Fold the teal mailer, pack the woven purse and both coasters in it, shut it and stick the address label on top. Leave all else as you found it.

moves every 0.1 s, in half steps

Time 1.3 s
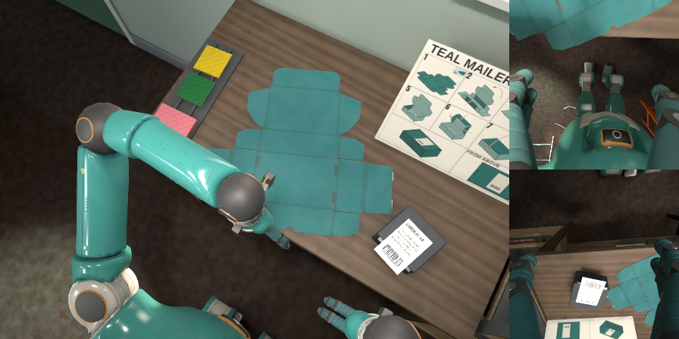C572 R533698232500600501417499556126t500425646i512574647m488574647e560643162 L484701283500600500583500445126t500575645i512426647m488426647e421656319

hold
hold
R496500502502498504500
R492500504504496508500
R486500507507494514500e502506490
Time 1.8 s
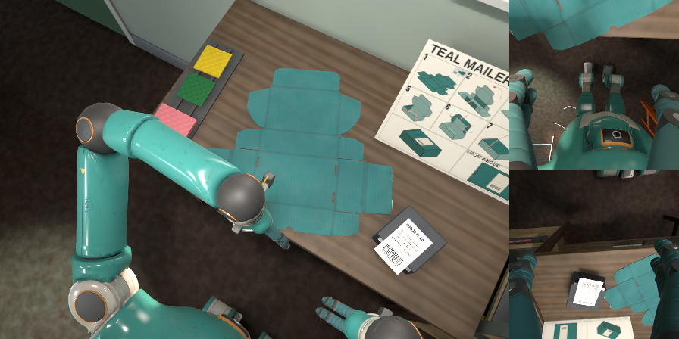C572 R532698233497600502416496555126t500425646i512574647m488574647e561644162 L484701283500600500583500445126t500575645i512426647m488426647e421656319

R480500511511492520500e503508484
R473496515515490527500e507512482
R469492519519488531500e511518480
R465486525525486535500e515522479
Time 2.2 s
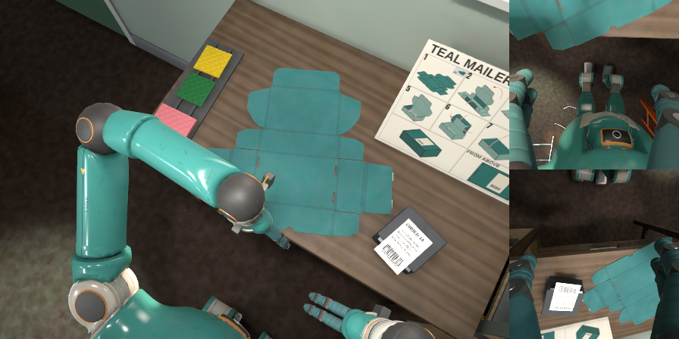C572 R526697236477597512415474547126t500425646i512574647m488574647e562646158 L484701283500600500583500445126t500575645i512426647m488426647e421656319

R463478528530486539500e517526479
R462466536536488544500e519530477
R466456541540490544500e521534479
R472444545546492546500e523538481
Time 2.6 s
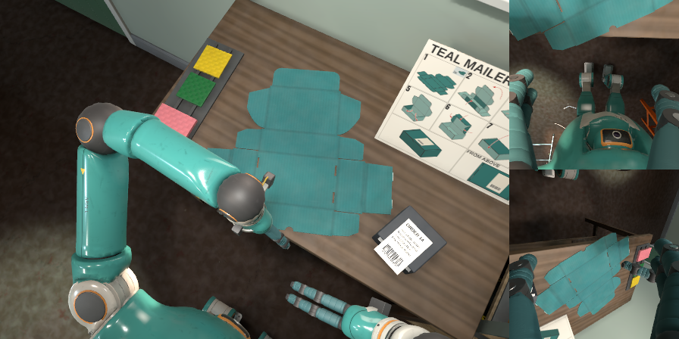C572 R518691243451582529423443530126t500425646i512574647m488574647e566652154 L484701283500600500583500445126t500575645i512426647m488426647e421656319

R480434551552496546500e525544483
R494426554556502546500e527548487
R510420556556508544500e528548491
R527416561554516544500e530548499
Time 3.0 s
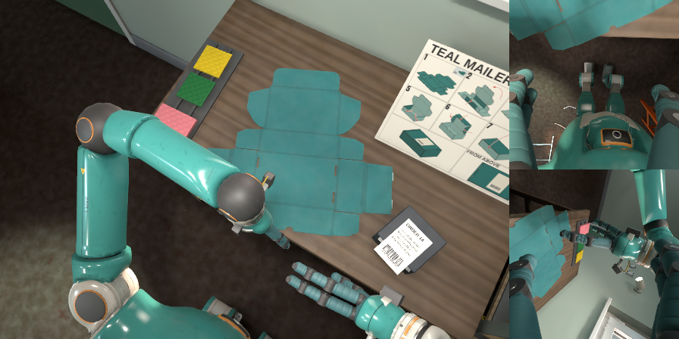C572 R515673256427538557452412497126t500425646i512574647m488574647e572662151 L484701283500600500583500445126t500575645i512426647m488426647e421656319

R545424564550526542500e532554505
R559436567544532538500e532552511
R567454567537538532500e529546519
R573478567525542527500e525540521
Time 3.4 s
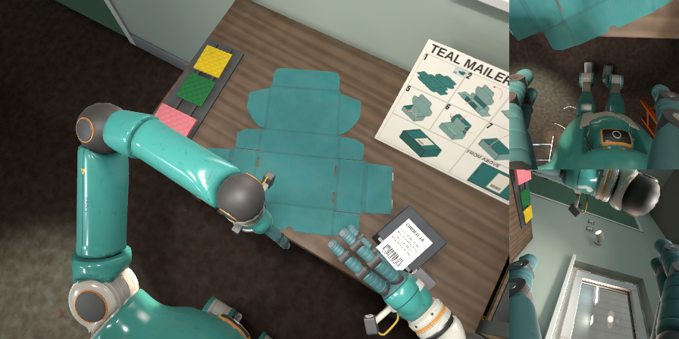C572 R527658271438496578475407475126t500425646i512574647m488574647e578673153 L484701283500600500583500445126t500575645i512426647m488426647e421656319

R569502563511542518500e521530523
R566522557500542510500e515518523
R566534551490542502500
R574540545480544495500
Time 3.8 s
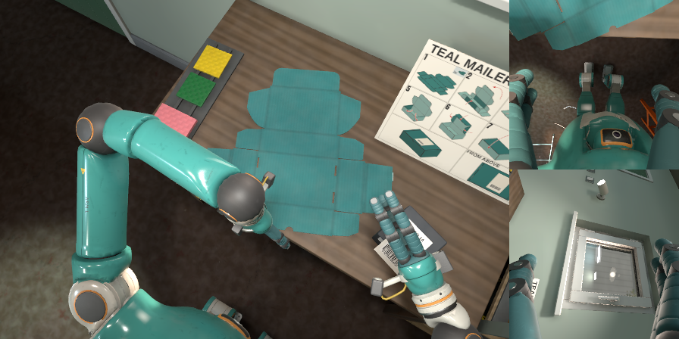C572 R543662284466491593475405481126t500425646i512574647m488574647e582677158 L484701283500600500583500445126t500575645i512426647m488426647e421656319

R585536536474546489500e507504518
R585538522467542485500e503496514
R578546507461534482500
R562544493457526480500
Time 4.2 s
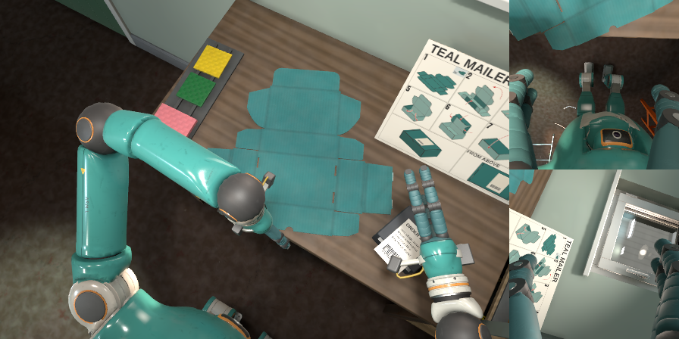C572 R561671289495515599464408513126t500425646i512574647m488574647e583677161 L484701283500600500583500445126t500575645i512426647m488426647e421656319

R545552480453516482500
R527552469451506484500e498486508
R512550460449498484500e498484508
R498544452451490486500e498486508
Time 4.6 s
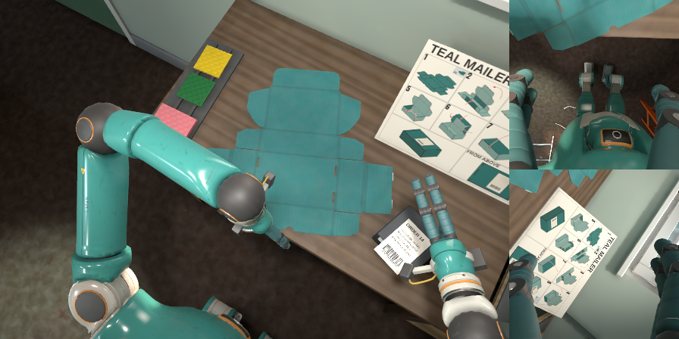C572 R568683283505550586453425546126t500425646i512574647m488574647e583674162 L484701283500600500583500445126t500575645i512426647m488426647e421656319

R488542447452482490500e500492508
R480534445454476492500e500490508
R474526443458472492500e498486508
R472518445464470495500
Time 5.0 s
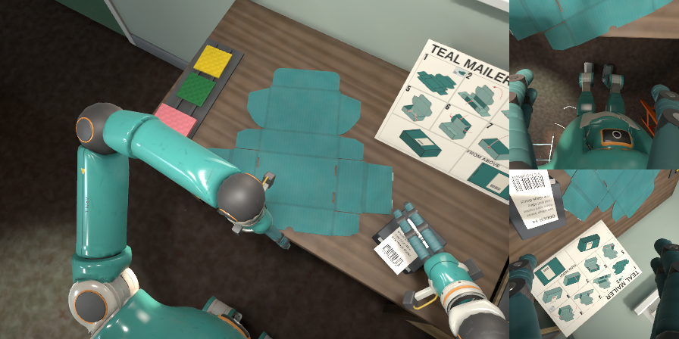C572 R564691270496576565439447559126t500425646i512574647m488574647e582672163 L484701283500600500583500445126t500575645i512426647m488426647e421656319

R472512447468472497500
R474508449472472499500
R476502453476472501500e498492502
R478500459480474501500e496488502
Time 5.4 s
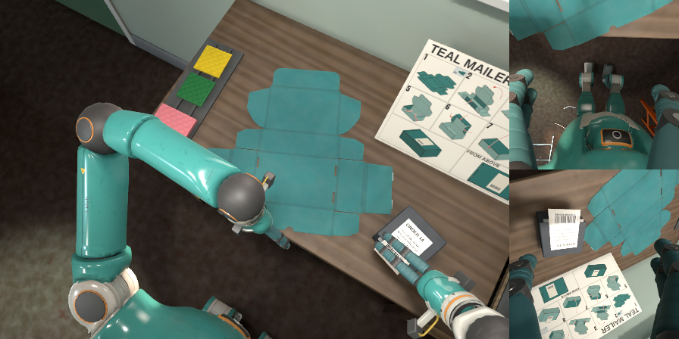C572 R558693258485588545426460554126t500425646i512574647m488574647e582671164 L484701283500600500583500445126t500575645i512426647m488426647e421656319

R481498465484480501500
R487498473488484502500
R491498482492488500500
R494500490496492500500
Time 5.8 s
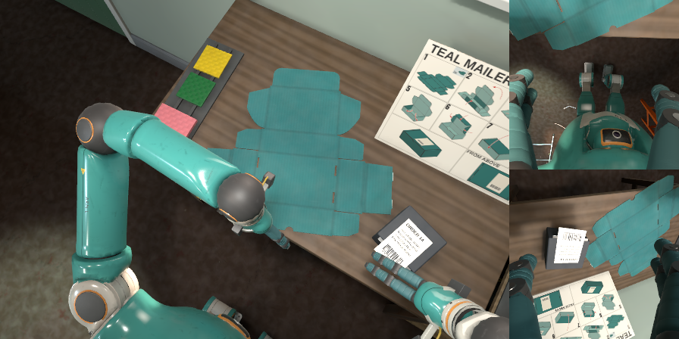C572 R555693251480592535419464547126t500425646i512574647m488574647e582669164 L484701283500600500583500445126t500575645i512426647m488426647e421656319

hold
hold
R500500500
R500492498e500494502 L500492500e506504504
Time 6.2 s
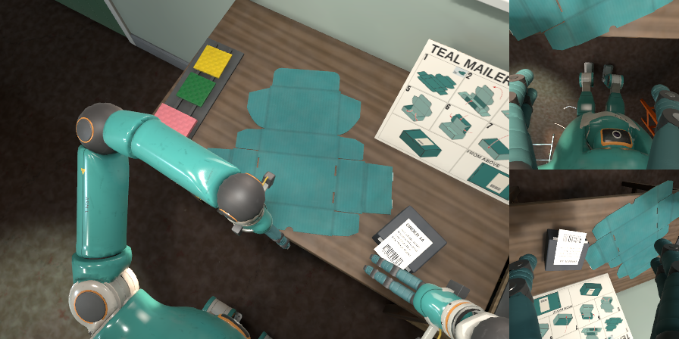C572 R554693251479592534419465546126t500425646i512574647m488574647e582669164 L484700283500600500583500445126t500575645i512426647m488426647e421656319

R498478498e502486504 L500478498e510504506
R498464500e502476506 L500466500502500498500e510494504
R500454500e504472508 L498454500e510484502
R500444498502500498500e502466508 L498444498e510474498
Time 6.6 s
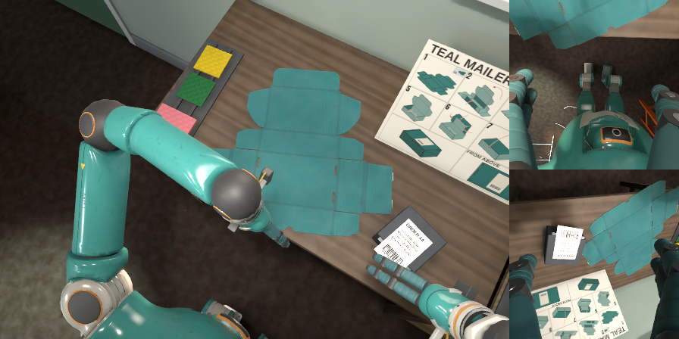C572 R554684250479592534419465546126t500425646i512574647m488574647e582665166 L484691282501600501583500445126t500575645i512426647m488426647e423655320

R498448498e500460502 L500450498e504466494
R498452498e498458500 L500454498502500500500e500462492
R500452498e496456500 L498452498e496460490
R500456500e496460500 L498454500e494462490
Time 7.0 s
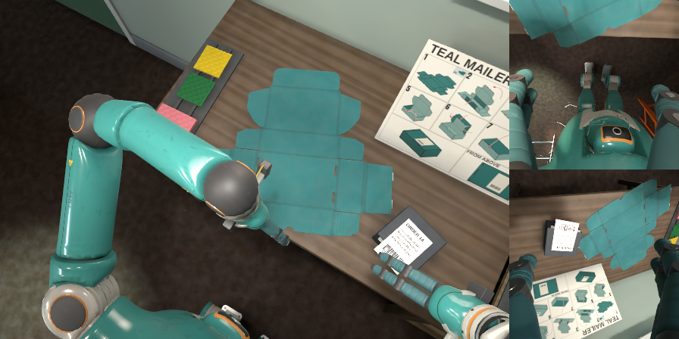C572 R554672250480592535418465546126t500425646i512574647m488574647e582656166 L484680282501600502583500445126t500575645i512426647m488426647e423647318

R498460500e496464500 L500460500e495464488
R498464500502500498500e494466498 L500464498e491466486
R500462498e494466498 L500464498e491464486
R500464498e494470500 L500464500500500498500e491466484
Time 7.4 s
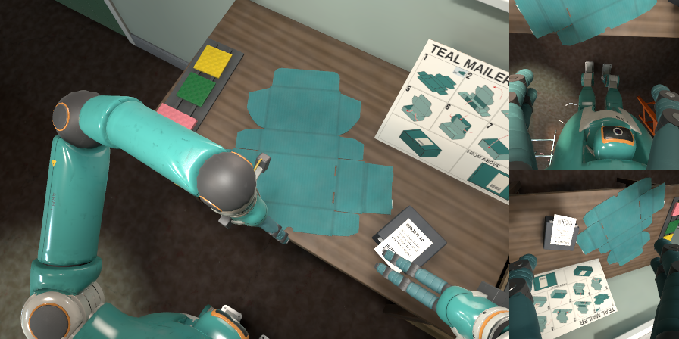C572 R554663249481591536418465546126t500425646i512574647m488574647e581648166 L484671282501600502583500445126t500575645i512426647m488426647e422638315

R500470500e494476504 L500470500e491474484
R502472502498500502500e492478508 L500472500e491472480
R502478504e492484508 L504478504498500502500e489476476
R504498506496500502500e492498512 L504496506e493492480
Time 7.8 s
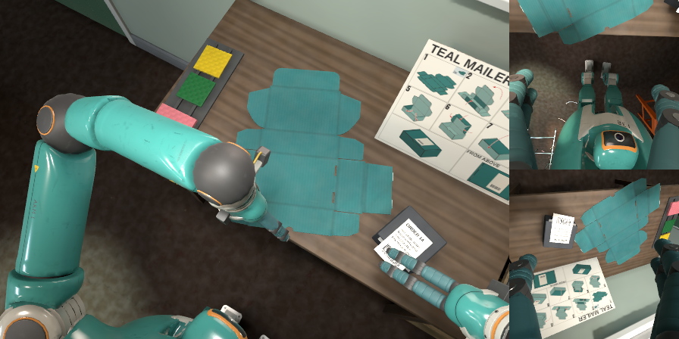C572 R554658250480592535418465546126t500425646i512574647m488574647e579643167 L484666282501600501583500445126t500575645i512426647m488426647e420633311

R504508506e497510514 L504506506498500502500e498504492
R504512506498502502500
hold
R498488498502500498500
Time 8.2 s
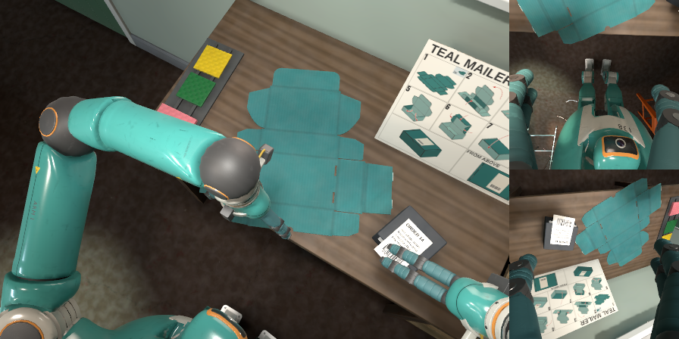C572 R555660251479592533419464547126t500425646i512574647m488574647e579645169 L484667283500600500583500445126t500575645i512426647m488426647e419634310

hold
B501501500
B505507502
B511515505
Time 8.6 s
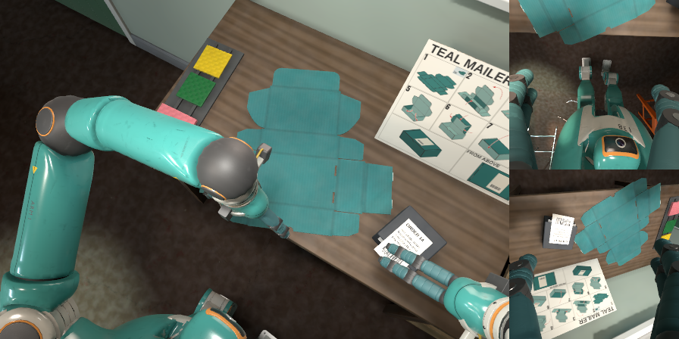C572 R554660252479592534419464546126t500425646i512574647m488574647e578645170 L483667284500600501584501445126t500575645i512426647m488426647e419633311

R498498506 B517523507
B521528508
B522529508
B519525507
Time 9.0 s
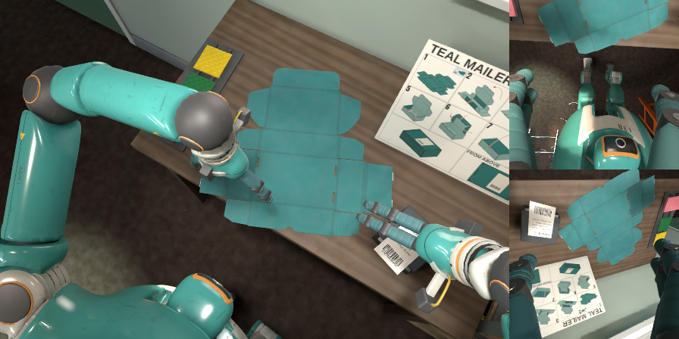C572 R548660268478592533418465545126t500425646i512574647m488574647e574645186 L476667299500600500585500447126t500575645i512426647m488426647e411633324

B514518505
B507510503
hold
hold
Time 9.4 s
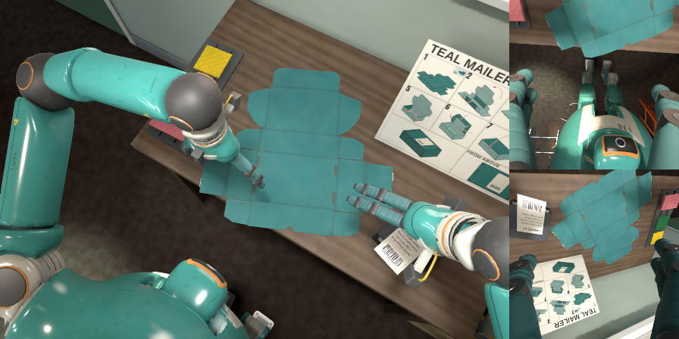C572 R544659276478592532417465544126t500425646i512574647m488574647e572645194 L473667305500600500585500448126t500575645i512426647m488426647e407633330

hold
hold
hold
hold
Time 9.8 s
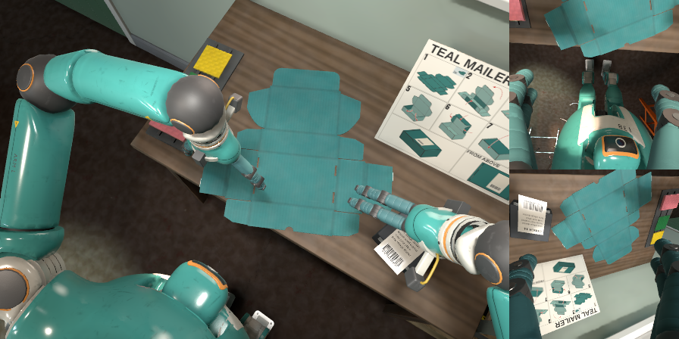C572 R545659275478592533417465544126t500425646i512574647m488574647e572645194 L473667305500600500585500448126t500575645i512426647m488426647e408633329

hold
hold
R505530522504496498500t500508500i500492500m500492500 L495528520502480498500t500492500i500509500m500509500e474496503
R508560546506492498500t500512500i500488500m500488500 L488554544502460494500t500488500i500512500m500512500e452502510
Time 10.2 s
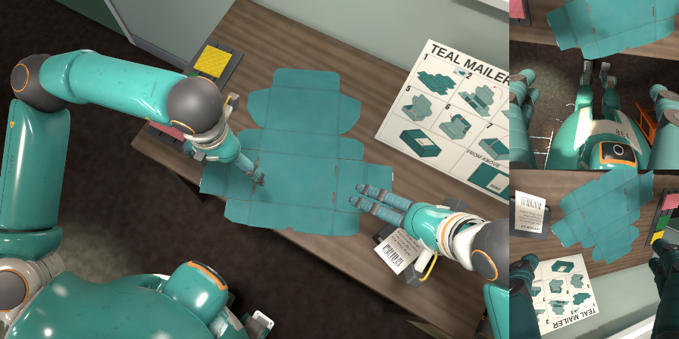C572 R545662276478592534417465542126t500427646i512572647m488572647e572646194 L473669306500600501588500453126t500573646i512429647m488429647e406633329

R510572556508490498500t500511500i500489500m500489500 L484564551502452494500t500489500i500511500m500511500e449518514
R510570554508490496500t500508499i500490499m500490499 L486564551502452494500t500491500i500511500m500511500e457528514
R512566551508492494500t500507500i500489500m500489500 L488560548502454492500t500493500i500511500m500511500
R510570550508492496500t500506500i500489500m500489500 L486564547502454492500t500494500i500511500m500511500
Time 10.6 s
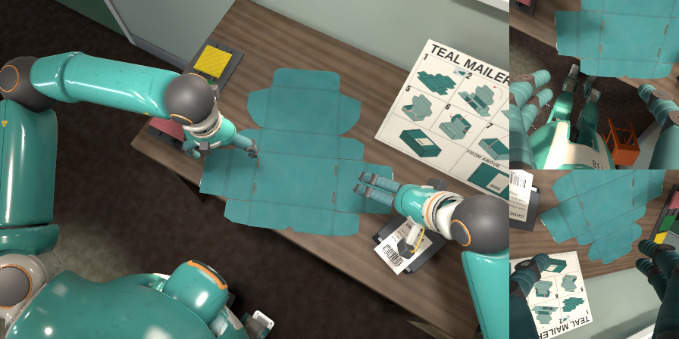C572 R547677289477590537413464534099t500440646i512556647m488556647e573654200 L470683317505600503599496487098t500559646i512444647m488444647e396638332

R510568552510490496500t500506500i500488500m500488500 L486562547504454494500t500494500i500511500m500511500
R510570552508490496500t500507500i500489500m500489500 L486562549504454494500t500494500i500511500m500511500
R512570551508492496500t500508500i500489500m500489500 L488562550502454494500t500493500i500511500m500511500
R510568550508492496500t500508500i500488500m500488500 L486562547502454494500t500492500i500511500m500511500
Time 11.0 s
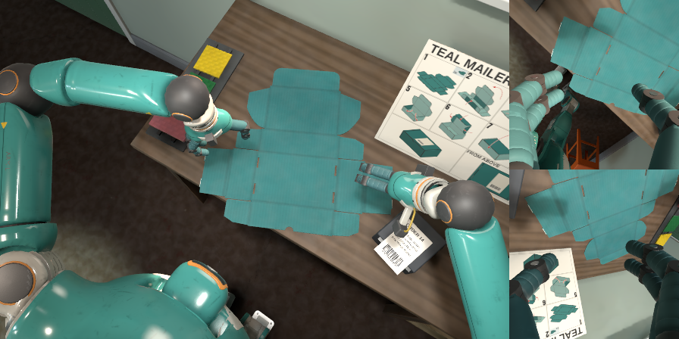C572 R549693300476588540410464525077t500449646i512543647m488543647e573664206 L467697328507599508597491522078t500552646i512457647m488457647e389645334

R510566552508490496500t500509500i500495500m500495500 L486562547504454494500t500491500i500505500m500505500e478538505
R510568552508490496500t500509500i500495500m500495500 L488560548504454492500t500491500i500505500m500505500e480538503
R510570552510492496500t500509500i500496500m500496500 L488562548502454492500t500491500i500504500m500504500e482532503
R510568550510492496500i500499500m500499500 L488562548502454494500t500490500
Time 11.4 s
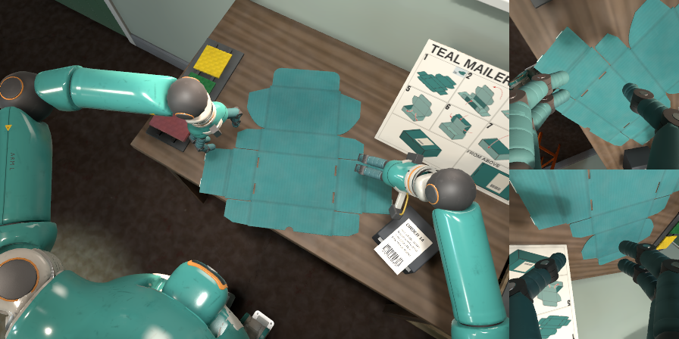C572 R551708312475586544408465516059t500459646i512535647m488535647e570673213 L464711339508599513583486554060t500541646i512464647m488464647e384652335

R510572550508492496500t500506499i500493499m500493499 L486564547502454494500t500494499i500506499m500506499
R512564553508490496500t500503500i500499500m500499500 L488560548504454492500i500501500m500501500
R510570552508490496500t500507499i500495499m500495499 L486562549504452494500t500498500
R510570550508492496500t500502500i500501500m500501500e474530539 L488562548502454494500t500499500i500499500m500499500
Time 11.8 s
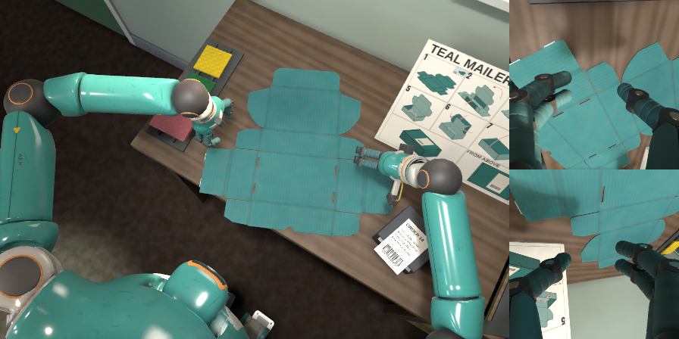C572 R553726325473584547406466506047t500467645i512531646m488531646e566682222 L460727351507598519554481582051t500535645i512467647m488467647e382659335

R512570551508492496500e472528541 L492564548502454494500
R510568548508492496500e468530543 L494566544504454494500
R508576544508492496500e464536545 L498570540504454494500
R508568538508492494500i500501500m500501500e462530540 L503562534504458492500
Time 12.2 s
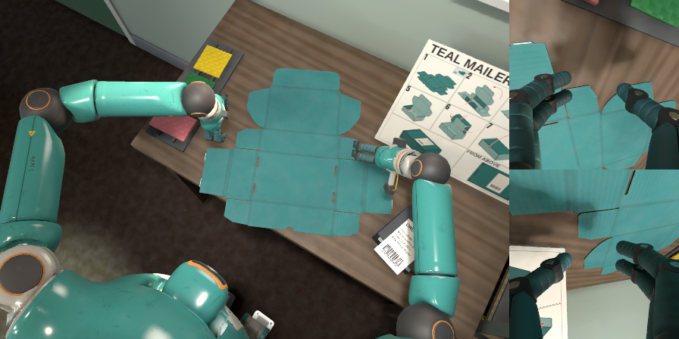C572 R555741335471581550405468497049t500466645i512532646m488532646e558688232 L459742360504597523522477595050t500534645i512467647m488467647e384667335

R505546522e475518525 L501540520502474496500
L500514506
R500498500502500500500 L502498500
L502498498500500500500
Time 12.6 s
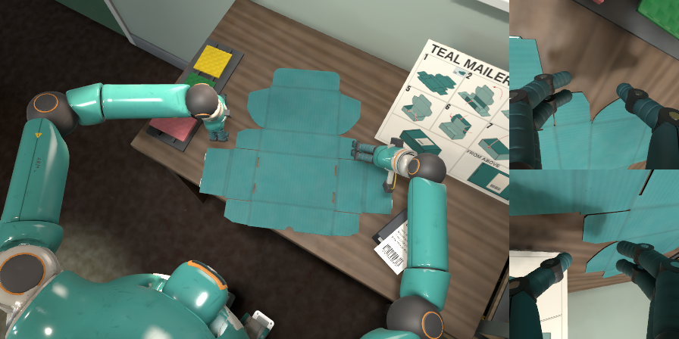C572 R556745337471581551405469495049t500466645i512533646m488533646e555691235 L459745362503597524514476596050t500534645i512467647m488467647e386671335

L500500500
R498502502 L500504502
R494516502 L500518504
R490530502 L500532504
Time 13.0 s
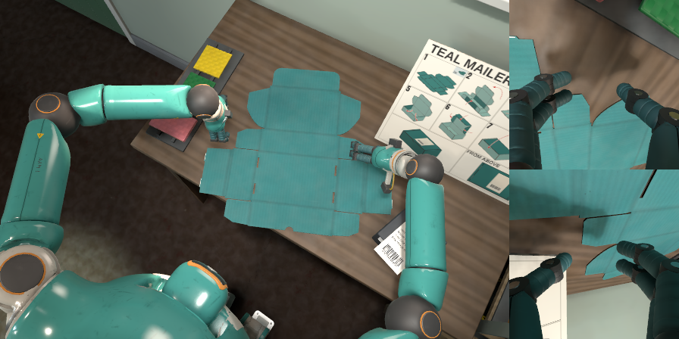C572 R555748337471581551405469495049t500466645i512533646m488533646e555691235 L459748363503597524514476596050t500534645i512467647m488467647e386672335

R490532500 L500532504
R494526500 L502524502
R494520498 L502518498
R496516498 L502516496
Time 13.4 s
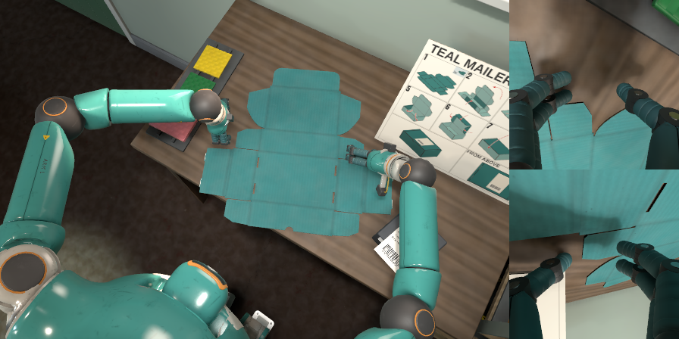C572 R553753337471581551405469495049t500466645i512533646m488533646e553695235 L459753363503597524514476596050t500534645i512467647m488467647e387675334

R498508498 L500510496
R500506498
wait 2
L500504502
Rt500498501 L500506502
hold
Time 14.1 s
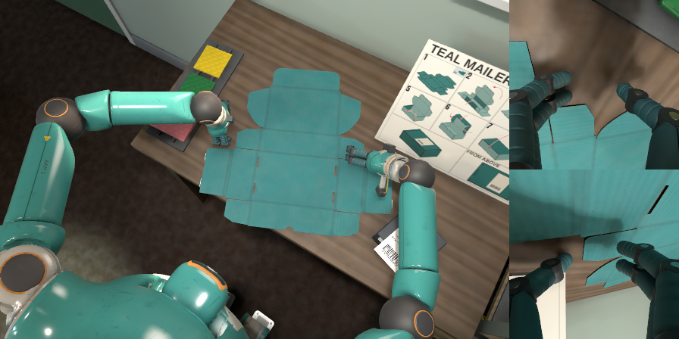C572 R553753337471581552405469495049t500467645i512533646m488533646e553695235 L459754362503597524514476596050t500534645i512468646m488468646e388676334

L500506502
Li500499501
Rt500497500 L500506502m500499501
Li500498501
Lm500498501
R498504498t500497501 L502506500
R492504492 L506504492
R485504483 L511502482i500497501
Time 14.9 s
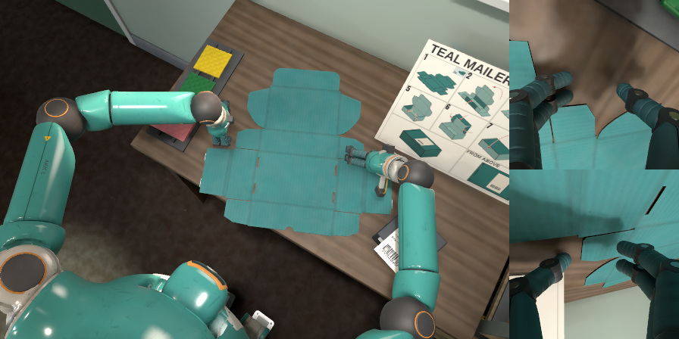C572 R553753337472581552405470495051t500465646i512533646m488533646e553695234 L460754362503597523514476596049t500534645i512469646m488469646e388676334

R481504481 L513502479m500497501
R483504481 L511502480i500496501m500496501
R487504483498502502500 L507502486i500496501
R489504484496504502500t500501500 L504504492500504498500
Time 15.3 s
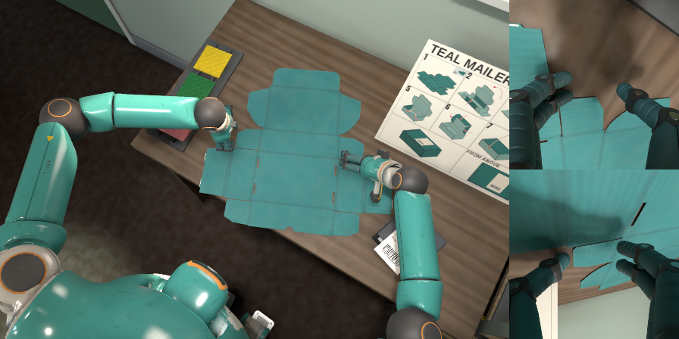C572 R549753333472581552405470496052t500464646i512533646m488533646e556696229 L462754358503597524514476596050t500534645i512468647m488468647e389676334

R489504484494506502500 L500504498500506498500m500496500
R487504483492508504500 L498504502500508500500
R485504479490510504500 L496504508500510500500i500496500
R481504475488512504500 L492504512502512500500
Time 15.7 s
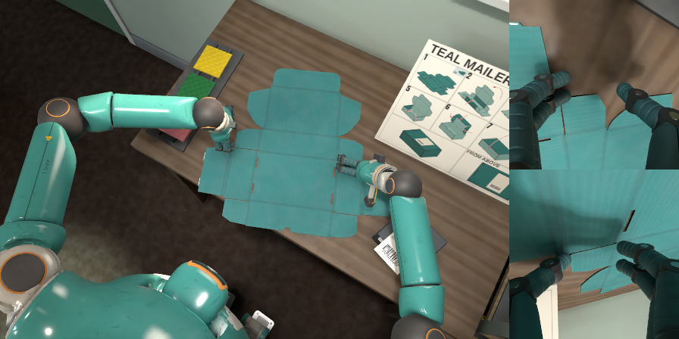C572 R547753330474583550405469503050t500465646i512533646m488533646e558696226 L462754358505597523520476595052t500534645i512466647m488465647e388676334

R477504473488512505500e513490483 L491504514502514500500m500499500
R477504471488514505500e513490483 L493504514500514500500
R479504469488516505500 L495504514500514500500i500500501m500501500
R481504469488516505500t500501500 L499504514502516500500
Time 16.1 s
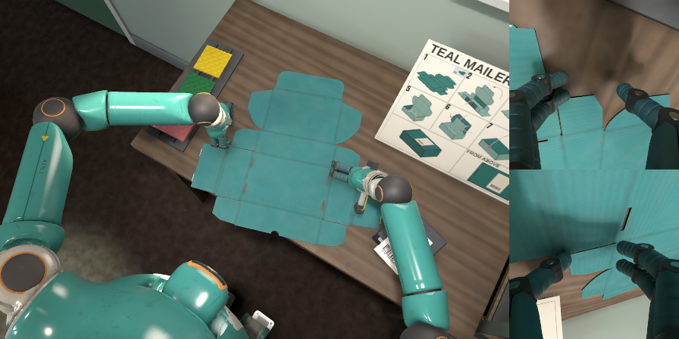C572 R543753324477586546406467514050t500466646i512533646m488533646e560694223 L461754361507597523528476593053t500534645i512464646m488465647e386675334

R483504467488514505500 L502504512502516500500i500501501m500502500
R483504467488514505500 L504506510500516500500
R487504469490514506500t500499500 L508506510500516500500i500502500
R489504470490514506500 L512504506502514500500m500501500
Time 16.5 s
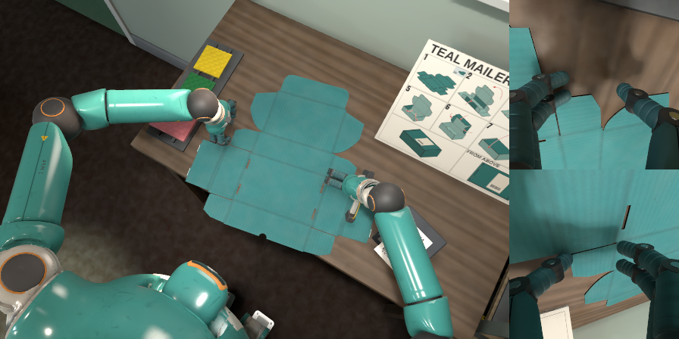C572 R539753317479589541410466528048t500467645i512533646m488533646e562694219 L461754363510597522540476589052t500534645i512465647m488466647e386675334

R493504468490514506500t500498500 L516504503502514500500i500502500
R499502468490512506500 L520504501500514500500i500502500
R503502470490510506500t500497500 L520504497500510498500
R505502472490510506500 L520504495500508498500
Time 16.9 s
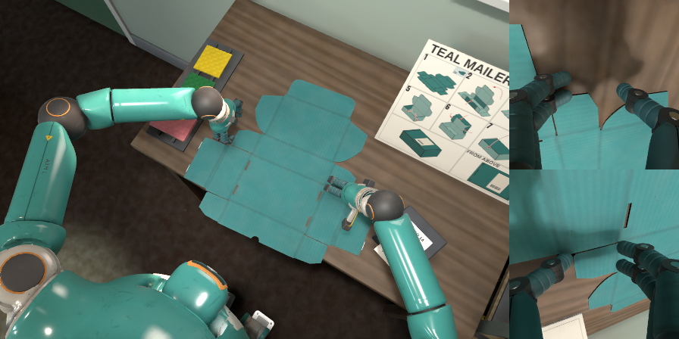C572 R539753310480591537414465538049t500467645i512533646m488533646e564693216 L465754363512597521548476585050t500534645i512467646m488467647e389675334

R507502478492508506500 L520504493500508500500
R509502484t500497500 L518502495500506500500
R506504490498502502500t500497501 L512502496i500500501
hold
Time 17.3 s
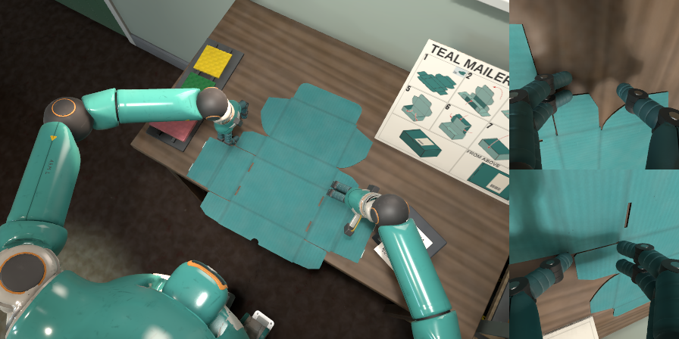C572 R540753307479592534417465543049t500467645i512533646m488533646e565692213 L468754362512597520551476583050t500534645i512468647m488467647e391676334

hold
Rt500496501 Li500499500
R498500500 L502500500
R494482502 L500482506i500498500
R488460500 L498462512500500496500
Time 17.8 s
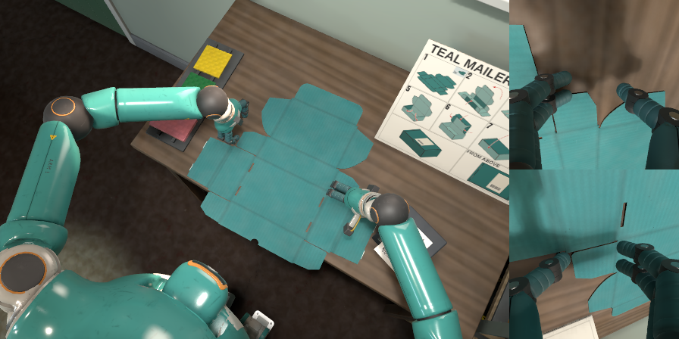C572 R540751306479592534417465543051t500464646i512533646m488533646e565692213 L468753363512597520551476583050t500534645i512468647m488467647e391675334

R464450491500502500500t500501500 L497460516494498490500i500499500
R441460476498504502500 L497476514487496481500
R433476467492514500500 L497488516481492473500
R433490463486528499500t500501499 L499492518479490467500
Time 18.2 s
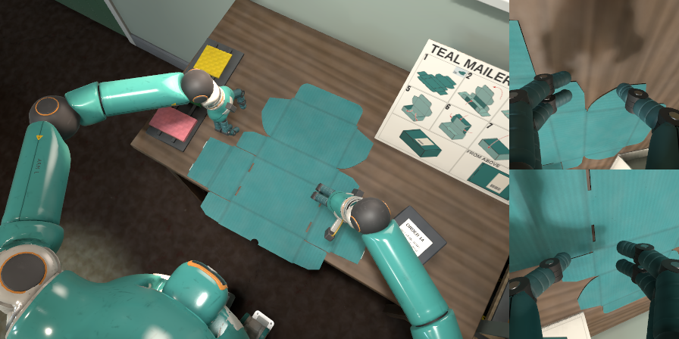C572 R527742301483593532421467551051t500465646i512533646m488533646e566689213 L468746366528595511543477587050t500534645i512467647m488467647e385674334

R435504463480538499500 L499496518477490467500e462514494
R441510464478542499500t500501500 L499496516477492467500
R443512464478544499500 L499496516479490467500
R443514464476546499500 L499498516479490465500
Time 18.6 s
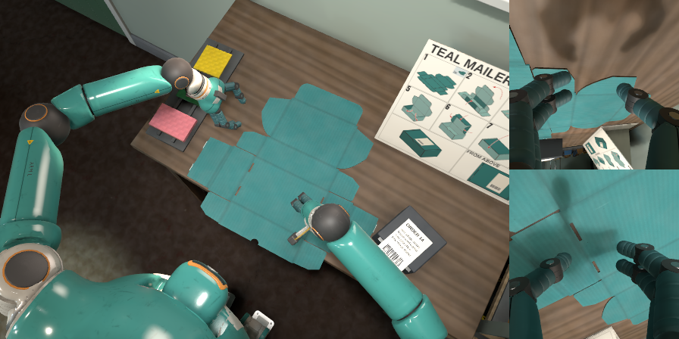C572 R515744292493597522441478578050t500466646i512533646m488533646e564692218 L469745369551586499531482593050t500534645i512467647m488467647e377678333

R443514464476546499500 L499498518477490465500
R443514466476546499500 L499498518477490467500
R445514466478544499500 L501496516479492467500
R449516468480540499500 L501498514479492467500
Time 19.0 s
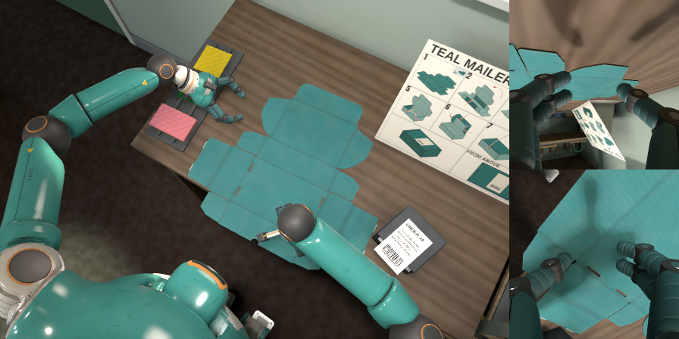C572 R503747284499600507471493596050t500466646i512533646m488533646e557697227 L469743373571569491521491597050t500534645i512467647m488467647e374687330

R463524476484530499500 L499500514479490467500
R477530485490520500500 L500500512481492471500
R490532494 L500500508487494481500
R498530498498502500500 L502500504492496490500
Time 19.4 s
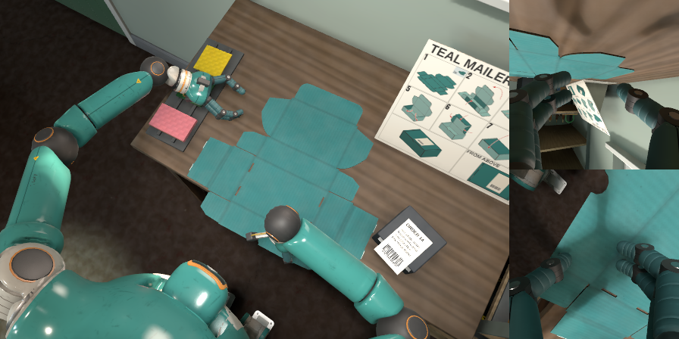C572 R499753281500600500483500599050t500466646i512533646m488533646e552702230 L469743375583554488515500599050t500534645i512467647m488467647e374695327

R500522500
R500514500
R500512500
Rm500501501
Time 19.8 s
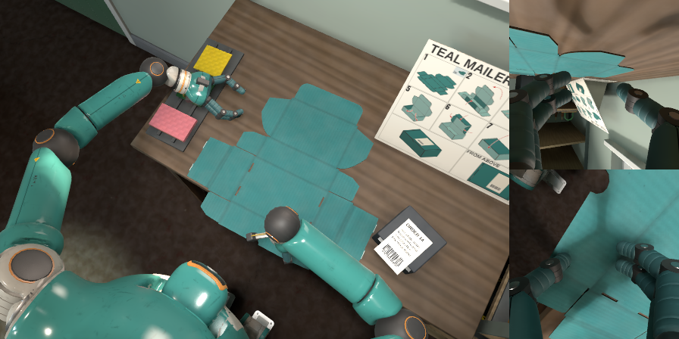C572 R499755281500600501483499599050t500465646i512532646m488532646e552703229 L470743375584553488514500599050t500534645i512467647m488467647e374696326

Ri500501501
hold
R500510498i500502501m500502501
R500510498502500500500
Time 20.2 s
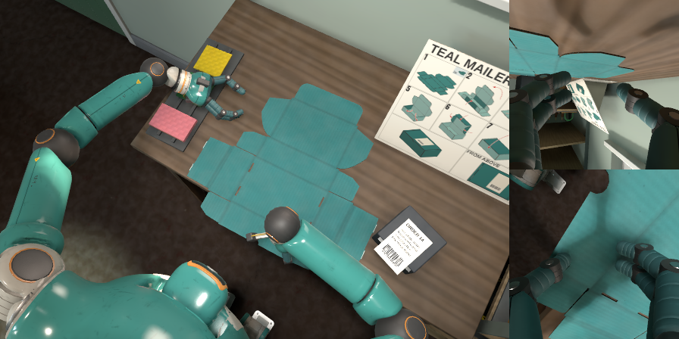C572 R499755281500600501483499599050t500465646i512532646m488532646e552703229 L470743375584553488515500599050t500534645i512467647m488467647e374696326

R500510498504500496500m500503502
R498510496508500494500
R498510496512500493500t500502499i500502501
R498512496516500491500i500502501
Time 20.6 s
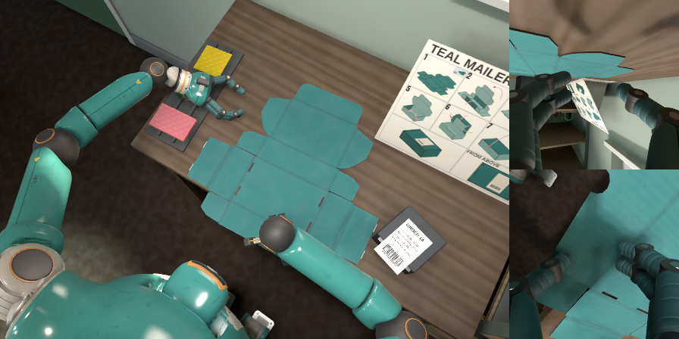C572 R498755281506599509483492598050t500466645i512533647m488532647e552704228 L470743375584553488515500599050t500534645i512467647m488467647e374696326

R498512496518500489500m500503501
R498514496521500487500e500504492
R498514496523500485500
R498514496523500485500t500501501m500503500
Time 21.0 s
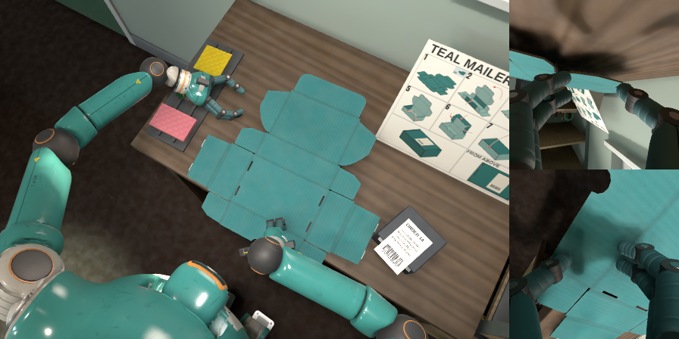C572 R498756280516595526482477596050t500466645i512534647m488533647e553704227 L470743375584553488515500599050t500534645i512467647m488467647e374696326

R498514498521500487500i500501500
R498514498518500489500
R498514498518500489500 L504500500
R500514500514500489500m500502500 L516500501500502496500
